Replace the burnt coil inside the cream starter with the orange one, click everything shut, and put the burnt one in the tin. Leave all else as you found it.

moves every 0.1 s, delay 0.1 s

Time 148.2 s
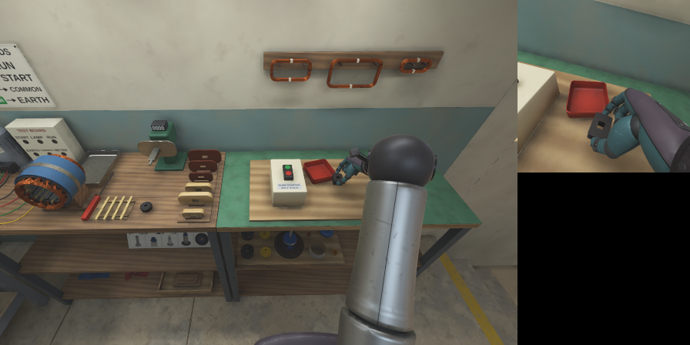C544 R576659413458591507516500599026t515517624i515573625m506545562r490543556l478542551e557563321

R471486546500525500500
R476489537500522500500
R482493529500519500500
R486498523501512500500
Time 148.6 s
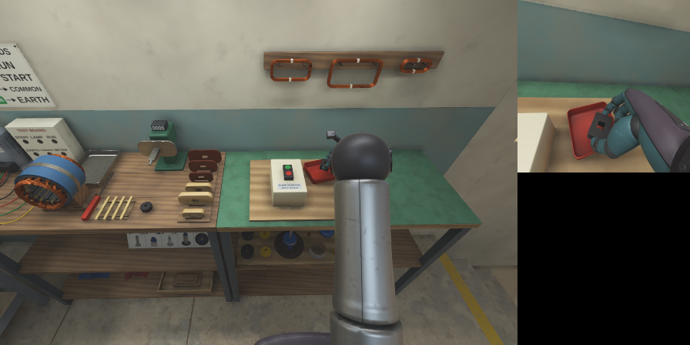C544 R567655428461591518543500590026t515517624i515573625m506545562r490543556l478542551e542565325

R488501520
R492502513
R497501506
hold
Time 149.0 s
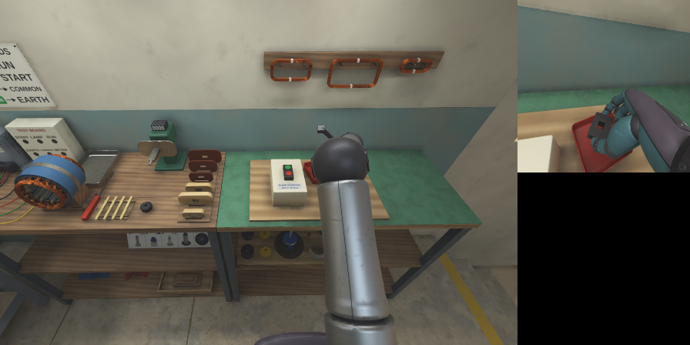C544 R563655434463590521550500587026t515517624i515573625m506545562r490543556l478542551e535569328

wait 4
R501499498
hold
hold
R501499499
hold
hold
R501503498
R500508498
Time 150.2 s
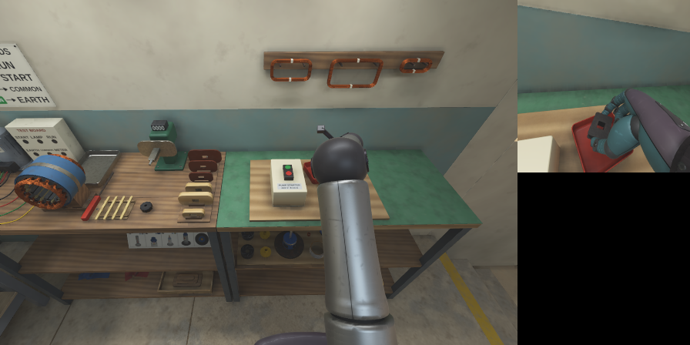C544 R563655435463590521550500587026t515517624i515573625m506545562r490543556l478542551e535570328

R500516497499500499500e504506504
R500522497
R501524497
R501522497500500499500
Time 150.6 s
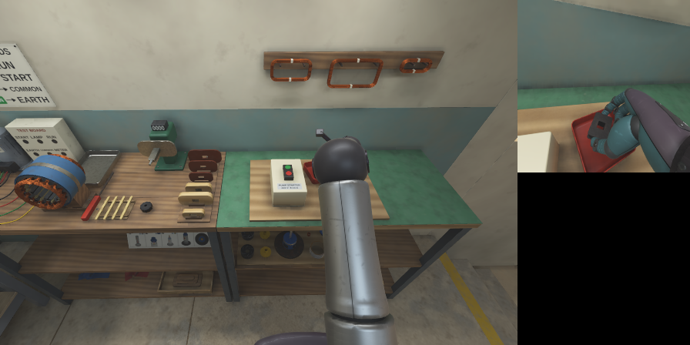C544 R563660434464591521550500587026t515517624i515573625m506545562r490543556l478542551e536571329

R501519498
R500517499
R501515499
R501512499
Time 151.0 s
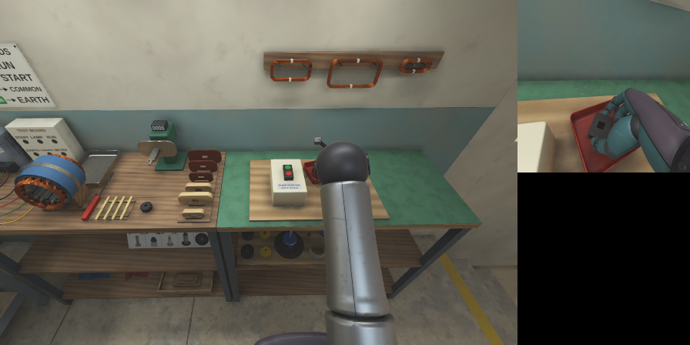C544 R563668434465591521550500587026t515517624i515573625m506545562r490543556l478542551e538574331

R500507499
hold
hold
hold
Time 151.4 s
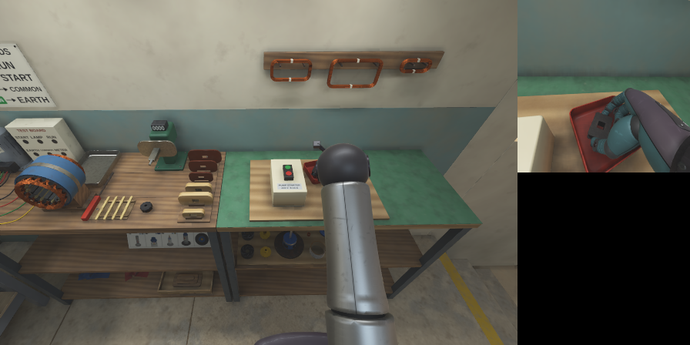C544 R563671434465591521550500587026t515517624i515573625m506545562r490543556l478542551e539576331

Rt500509499i501491499
Rt499500500i500499500
Rt500498500i500502500
Rt500496500i500504500
Rt500493500i500509500m500499503r500499502l500499501
Rm500499507r500496504l501497503
Rt500498500i500505500m500499509r500499505l500498504
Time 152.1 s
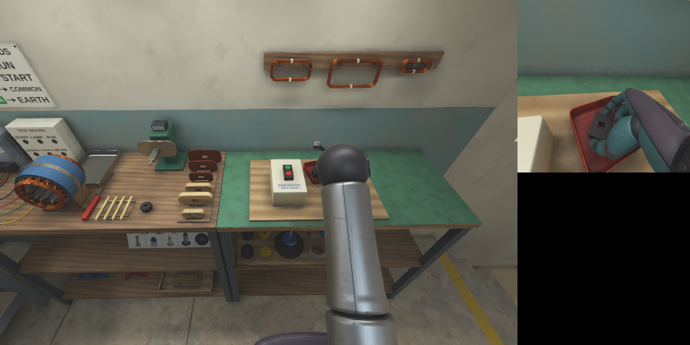C544 R563671434465591521550500587033t515513624i515578626m506545563r490543556l478542551e539576332

Ri500501500r500499503l501499506
Rm500500505r500501505l501499505
hold
R501493499l500500502
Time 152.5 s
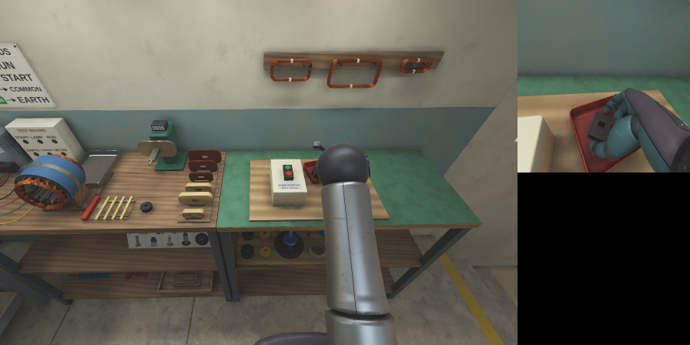C544 R563671434465591521550500587037t515511624i515583626m506543572r490541561l479539557e539576332

R501484499r500500502
R501470498l500500501
R500457497r500499501
R502453495500498501500t500488500i500512500r500499501e494479487
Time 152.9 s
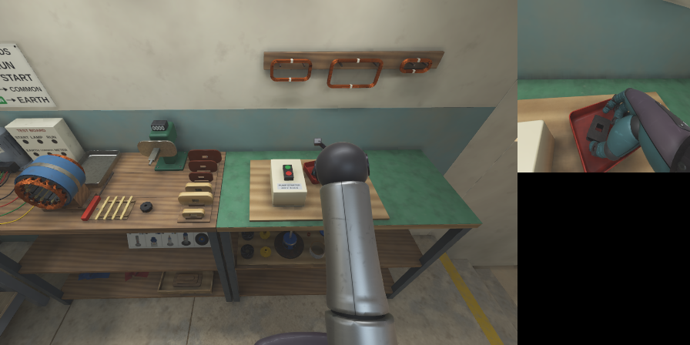C544 R564668434465591521550499587037t515511624i515583626m506543574r490541565l478539559e538574330

R503459493500495502500t500481500i500519500e505481488
R507467490500490504500i500517499
R510469486501484506500
R512467482502480508500
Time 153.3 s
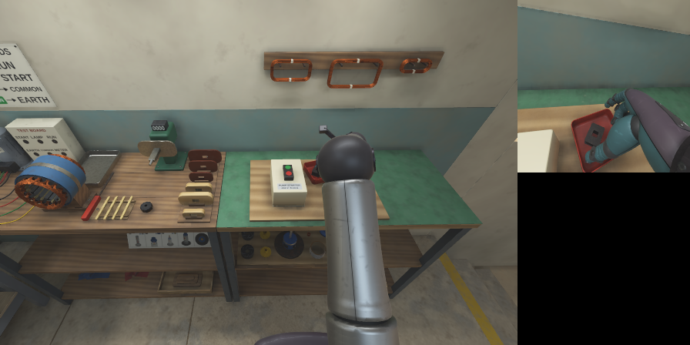C544 R564654432463591520547500588059t515496625i515598626m506543574r490540566l479539560e538567326

R514464479503478509500
R514463478503477509500
R514464478502477509500
R512468481502479508500
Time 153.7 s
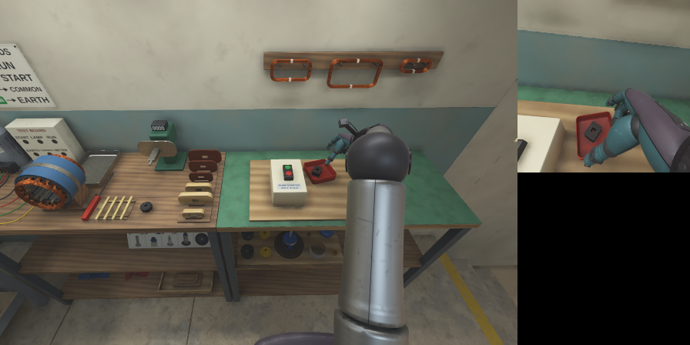C544 R568641426450586510522501598066t515492624i515602625m506543574r490540566l479539560e550563322

R509475484501484507500
R505483489501489505500
R503491494
hold
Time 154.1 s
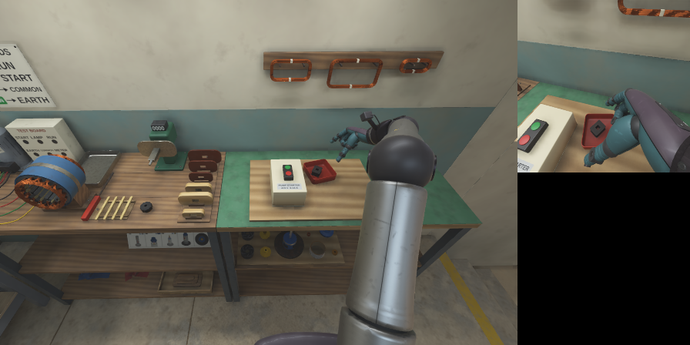C544 R571632420442582501501500600066t515492624i515602625m506543574r490540566l479539560e558564321

hold
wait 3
R499500499
hold
hold
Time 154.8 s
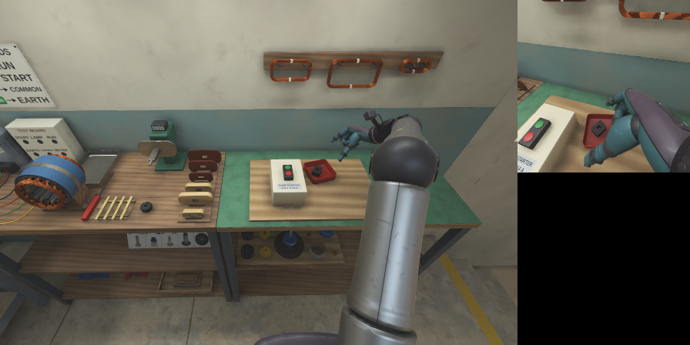C544 R571631419441581500499500600066t515492624i515602625m506543574r490540566l479539560e559564321

R499499499
hold
hold
hold
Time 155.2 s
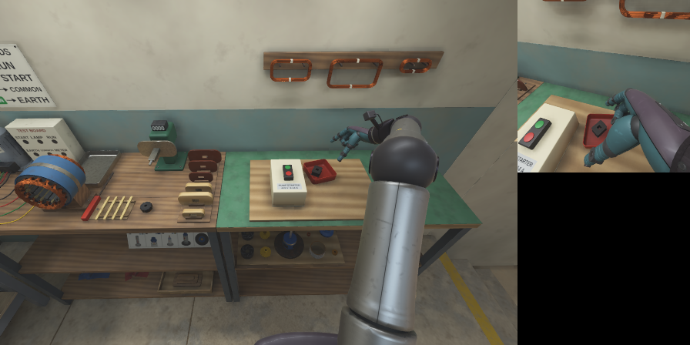C544 R571631419441581500499500600066t515492624i515602625m506543574r490540566l479539560e558564321

hold
hold
hold
hold
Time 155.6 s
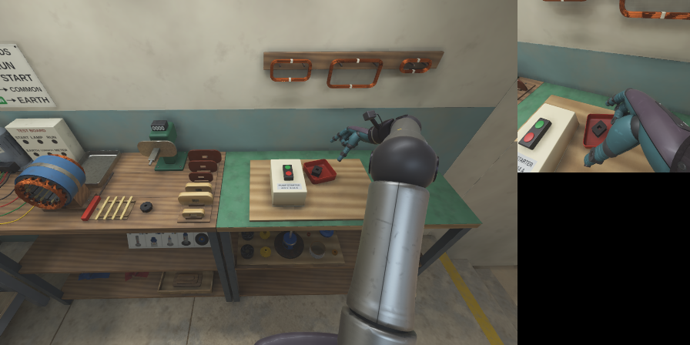C544 R571631419441581500499500600066t515492624i515602625m506543574r490540566l479539560e558564321

done
